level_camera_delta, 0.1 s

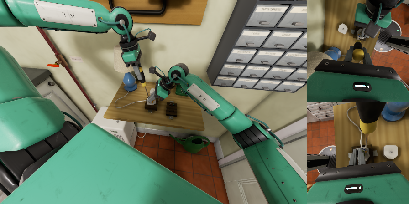R -16 406 386, -58 81 5, 9 0 100, 5. L -62 276 419, 22 98 -2, -6 -1 -100, 28. Camera 1331, 0 75 67, 100 0 0

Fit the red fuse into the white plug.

R501502500500500500495 L500504500500500501472
